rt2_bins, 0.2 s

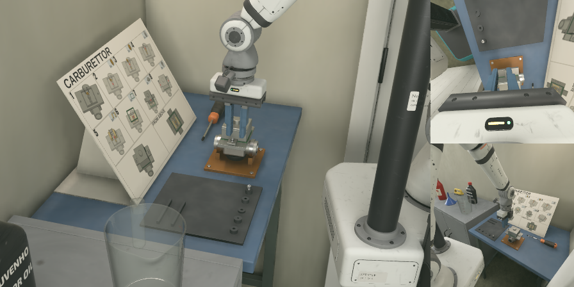R 199 409 113, 1 0 -100, 28 96 0, 18. Base. Camera -892 428 699, 87 2 -49, 3 -100 2

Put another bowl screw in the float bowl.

0 114 120 121 128 128 210 212 128 128 128
